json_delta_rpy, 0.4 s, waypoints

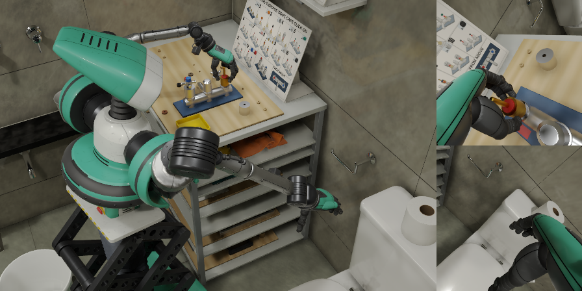R 361 -468 933, 0 0 -100, 100 0 0, 96, tips 15 -12 123, 21 106 124, 4 106 125, -13 107 122, -28 104 102. L 617 238 933, 0 0 -100, -69 72 0, 31, tips 15 -23 124, 24 -69 126, 6 -69 126, -10 -43 56, -22 -42 51. Base. Camera -407 -1041 2045, 45 59 -67, 77 -63 -4

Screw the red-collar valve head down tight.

{"right": {"position": {"x": 0.5, "y": -0.6, "z": -0.7}}, "left": {"position": {"x": 0.7, "y": -1.5, "z": 0.0}, "rotation": {"roll": -0.3, "pitch": 0.2, "yaw": 42.0}, "grip": 0.32, "thumb": {"thumb_x": -0.1, "thumb_y": -0.4, "thumb_z": 0.0}, "index": {"index_x": -0.1, "index_y": 0.2, "index_z": -0.1}, "middle": {"middle_x": 0.0, "middle_y": -0.3, "middle_z": -0.1}, "ring": {"ring_x": -0.1, "ring_y": -0.3, "ring_z": -0.2}, "little": {"little_x": 0.4, "little_y": 0.0, "little_z": 0.0}}, "base": {"forward": 0.1, "left": -0.1, "turn_left": 0.0}}
